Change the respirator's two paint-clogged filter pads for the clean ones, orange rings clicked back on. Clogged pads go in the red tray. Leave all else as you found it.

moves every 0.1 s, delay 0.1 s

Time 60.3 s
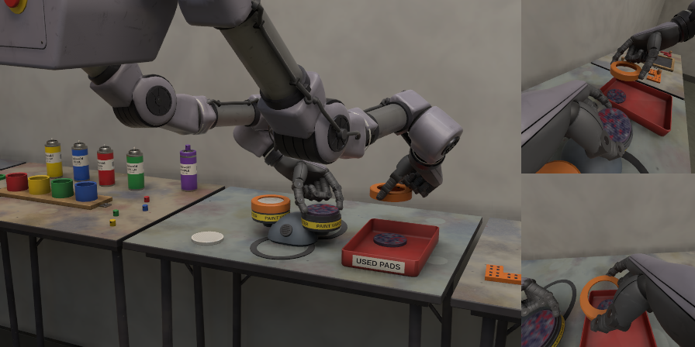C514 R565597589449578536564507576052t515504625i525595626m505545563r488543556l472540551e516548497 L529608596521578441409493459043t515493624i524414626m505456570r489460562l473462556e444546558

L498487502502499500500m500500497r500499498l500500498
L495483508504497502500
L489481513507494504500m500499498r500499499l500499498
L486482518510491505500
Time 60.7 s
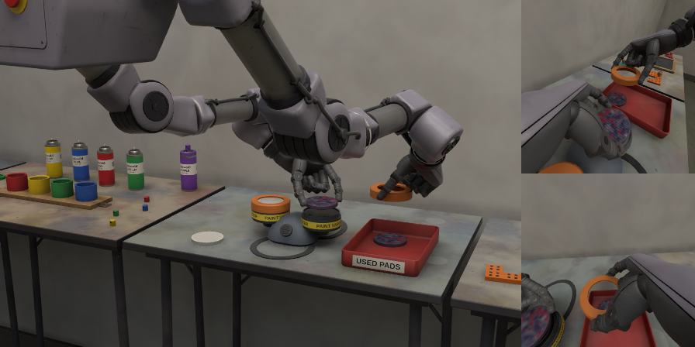C514 R565597588449578536564507576052t515504625i525595626m505545563r488543556l472540551e516548497 L528603597521580444410494457043t515493624i524414626m505456566r488459559l473462554e443549555

L484485518512490505500
L486488516510491505500t502493500m500500499r500499499l500499499
L491492512507494503500
L496496507
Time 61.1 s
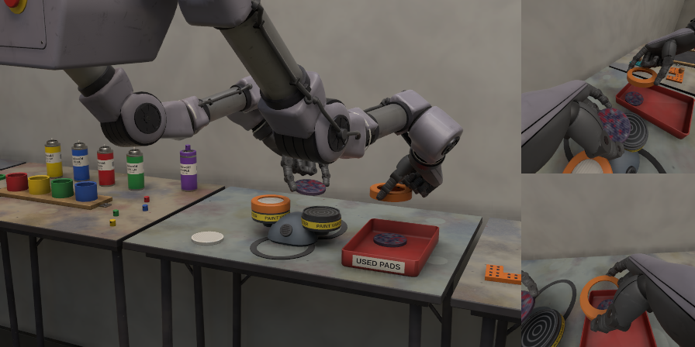C514 R565597588449578536564507576052t515504625i525595626m505545563r488543556l472540551e516548497 L522597604522588457416495446043t514493624i524414626m505455565r488459558l473461552e441553549

hold
hold
hold
B500500496
B500500484
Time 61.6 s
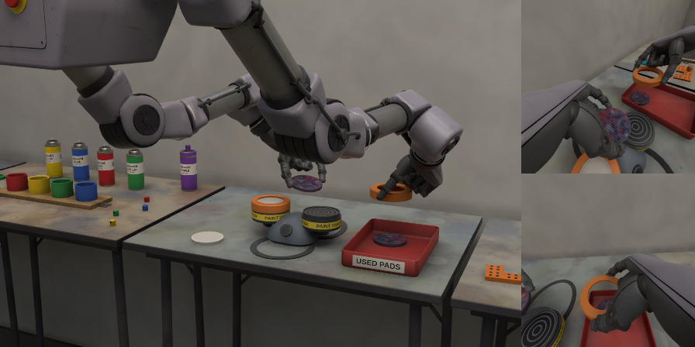C514 R565597589449578536564507576052t515504625i525595626m505545563r488543556l472540551e516548497 L521596607522590462418496443043t515493624i524414626m505456564r488458557l472461552e440553548

B500500467
Rt507545492i495447491 B500500450
L501500498 B500500438
B500501431
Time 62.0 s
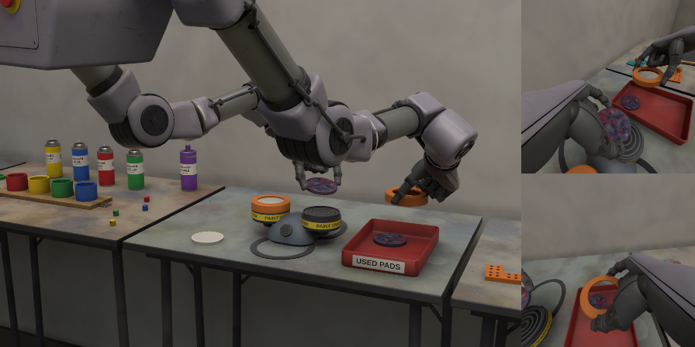C514 R573597577452578540570507571052t515504625i525595626m505545563r488543556l472540551e517548490 L531596599519590460414496450043t515493624i524414626m505456564r488458557l472461552e446553547

B500501429
B500500435
B500500444
B500500459
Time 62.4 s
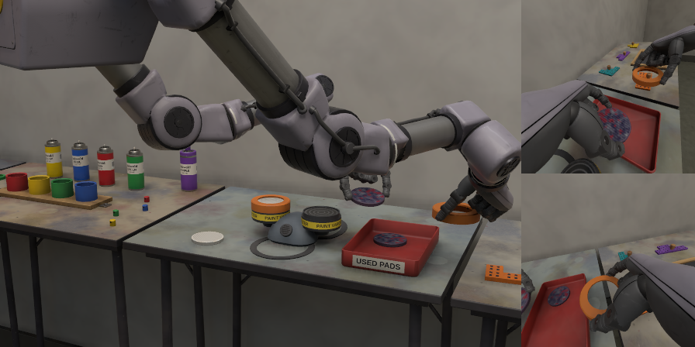C514 R590597548461578549583507556052t516503625i525595626m505545563r488543556l472540551e517548473 L552596577511590457406496467043t515493624i524414626m505456564r488458557l472461552e459553543

B500500477
hold
hold
hold
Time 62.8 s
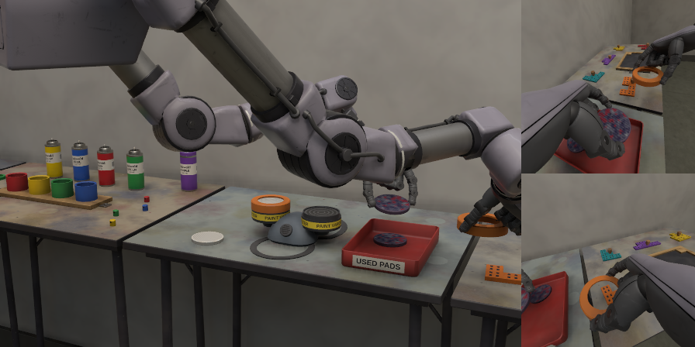C514 R595597535465578552587507549052t516503625i525595626m505545563r488543556l472540551e517548466 L560596567507590456403496475043t515493624i524414626m505456564r488458557l472461552e464553541

hold
hold
L499509500
L499520500
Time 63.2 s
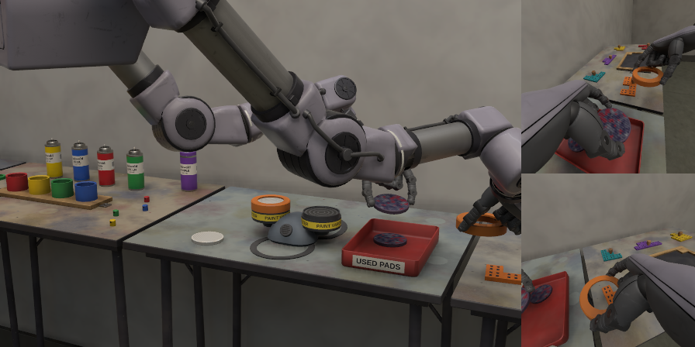C514 R595597535465578552587507549052t516503625i525595626m505545563r488543556l472540551e517548466 L559596568507590456403496475043t515493624i524414626m505456564r488458557l472461552e464553541

L498534500
L498541501500499500500
L498543501
L499537500
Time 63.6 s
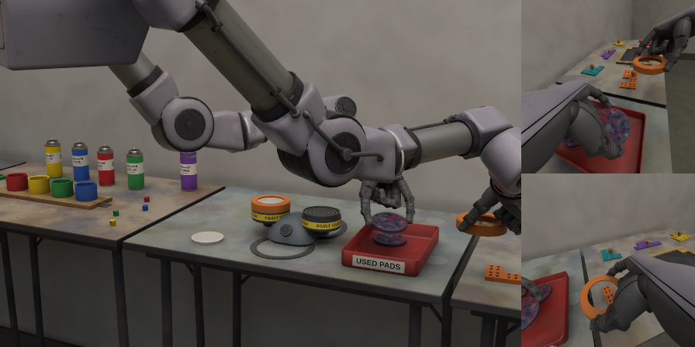C514 R595597535465578552587507549052t516503625i525595626m505545563r488543556l472540551e517548466 L559607568507590456403495475043t515493624i524414626m505456564r488458557l472461552e463554542

L500527500
L500519501
L500513501
L500508500
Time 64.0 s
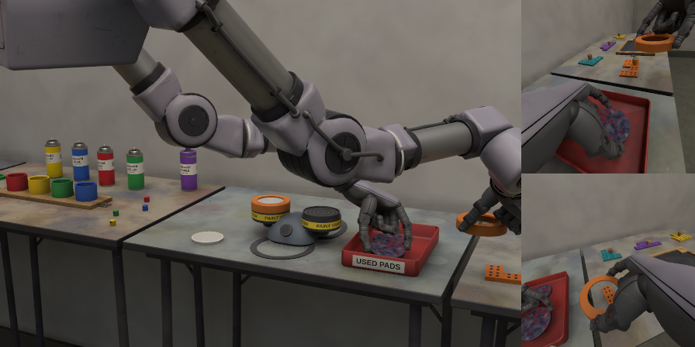C514 R595597535465578552587507549052t516503625i525595626m505545563r488543556l472540551e517548466 L559620568507590456403495474043t515493624i524414626m505456564r488458557l472461552e465552545

L500504500
hold
hold
hold
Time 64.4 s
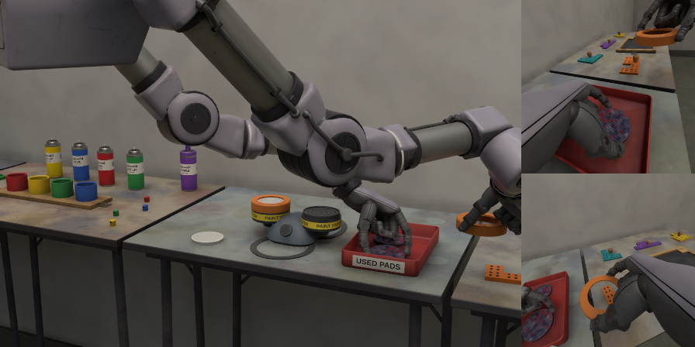C514 R595597535465578552587507549052t516503625i525595626m505545563r488543556l472540551e517548466 L559622568508590456404496474043t515493624i524414626m505456564r488458557l472461552e465552546

Lt500496500i499503500
L500499499t499500500i500501500
Rt505545492 Lt500501500i500499500
L500498500
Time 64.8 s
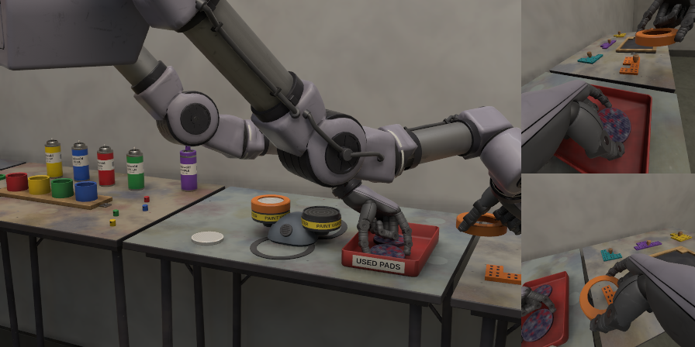C514 R595597535465578552587507549052t516503625i525595626m505545563r488543556l472540551e517548466 L559622568508590456404496474045t515494624i524413626m505456564r488458557l472461552e465552546

L500494501t501501500i500499500
L500489501t500501500i500499500
L498481501501500500500t500505500i500495500m500500501
L493474502t500507500i501494500m500501505r500501504l500501504
